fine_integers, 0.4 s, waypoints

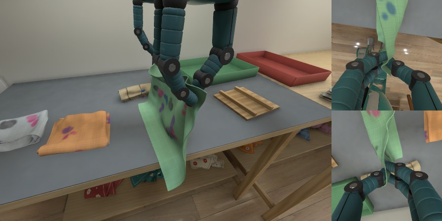R 544 -89 189, 1 0 -100, 16 99 0, 0, tips 0 -3 145, 12 4 147, -12 4 147. L 333 -94 188, -5 0 -100, 11 -99 0, 0, tips 0 5 146, 12 -3 147, -12 -6 148. Base. Head -15 38. Camera 192 -22 274, 76 -20 -62, -26 -97 0
54441,-8941,18918,2511,31245,26,0,0,-261,14457,1151,352,14710,-1151,364,14706,33265,-9399,18807,31348,1753,-830,0,0,536,14574,1152,-259,14674,-1152,-560,14756,0,0,0,-2631,6631

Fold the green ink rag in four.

54274,-11485,16418,2515,31242,20,0,0,1675,13247,1151,-1319,13818,-1152,-1412,13842,33710,-11590,16807,31328,1756,-814,0,0,-1732,13234,1151,1491,13754,-1151,1370,13779,-23,-48,0,-2628,6627
